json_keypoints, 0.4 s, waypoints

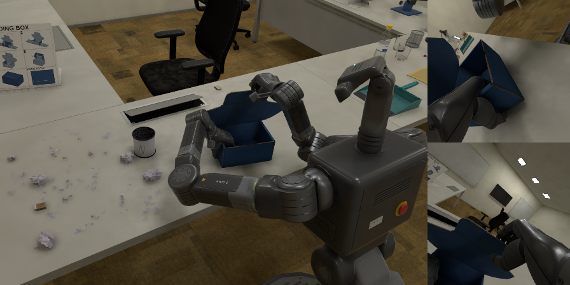R 534 -4 284, 53 -13 -84, 81 -21 54, 27, tips 15 25 124, 21 67 125, 4 66 125, -12 66 121, -28 67 109. L 560 106 18, 13 -4 -99, 21 98 -2, 28, tips 15 -24 124, 21 -66 125, 4 -69 126, -13 -69 121, -28 -71 109. Base. Camera -370 760 963, 66 -43 -61, -51 -86 6
{"right": {"points": [470.8, 12.4, 384.4, 514.9, 1.1, 270.9, 552.8, -8.4, 296.2], "thumb": [14.8, 24.6, 124.1], "index": [20.9, 66.8, 125.2], "middle": [3.7, 65.5, 125.3], "ring": [-12.3, 65.9, 121.5], "little": [-27.6, 66.9, 109.1]}, "left": {"points": [544.3, 110.9, 136.9, 565.2, 129.0, 17.7, 555.0, 82.1, 18.5], "thumb": [14.7, -24.2, 124.2], "index": [20.8, -66.0, 125.1], "middle": [3.9, -68.6, 125.5], "ring": [-12.9, -69.3, 121.5], "little": [-27.5, -71.1, 109.1]}, "base": [0.0, 0.0, 0.000]}

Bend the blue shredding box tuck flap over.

{"right": {"points": [485.5, 8.6, 390.5, 525.8, -2.0, 276.7, 554.7, -9.5, 292.7], "thumb": [14.9, 30.6, 124.2], "index": [20.9, 59.3, 125.3], "middle": [3.7, 57.5, 125.3], "ring": [-12.3, 57.8, 121.5], "little": [-27.7, 58.8, 109.1]}, "left": {"points": [544.1, 109.9, 127.6, 565.3, 130.5, 8.7, 554.8, 82.0, 8.7], "thumb": [15.8, -26.2, 125.2], "index": [21.4, -73.5, 127.0], "middle": [4.0, -69.2, 125.5], "ring": [-12.8, -69.3, 121.4], "little": [-27.5, -71.3, 109.1]}, "base": [0.0, 0.0, 0.001]}
